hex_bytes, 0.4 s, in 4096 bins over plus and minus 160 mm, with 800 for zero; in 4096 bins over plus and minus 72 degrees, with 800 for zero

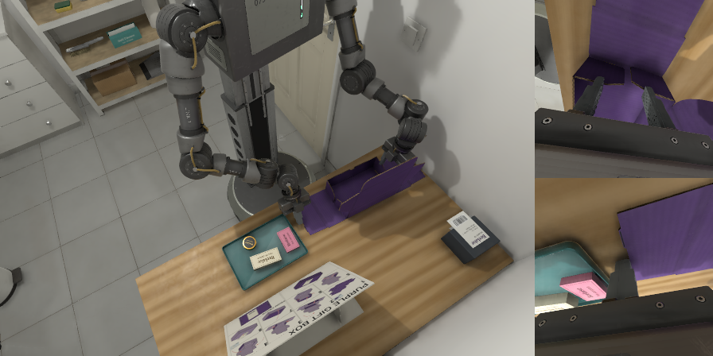R 53 1096 464, 20 89 -40, 90 0 44, 0. L 404 1030 645, -12 99 -7, 49 0 -87, 58. Base. Camera 1851, -5 86 51, 100 6 0

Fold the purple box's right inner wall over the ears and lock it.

7C783D7937FF800805FF080080080080080080074A800800800
